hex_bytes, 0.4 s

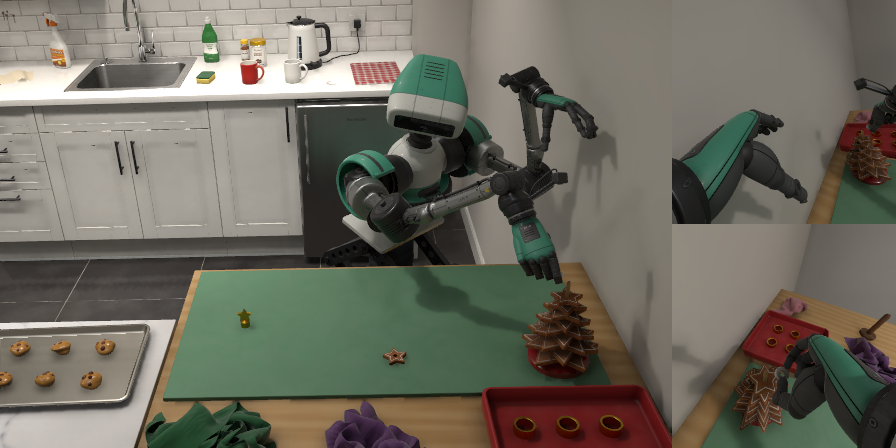R 434 862 1294, 42 91 0, -2 1 -100, 6, tips 17 32 106, 18 63 108, 6 44 64, -10 42 58, -22 41 53. L 528 703 1647, 5 77 -64, -61 53 59, 96, tips 15 12 123, 21 -106 124, 4 -106 125, -12 -107 122, -28 -104 102. Base. Camera 1093, -1 49 87, 100 3 0

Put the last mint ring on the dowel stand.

84B83082F7DF7F8841F82800800800800800800800800800800800800800800800800800800800800800000800800800800800800800800800800800800800800800800800800
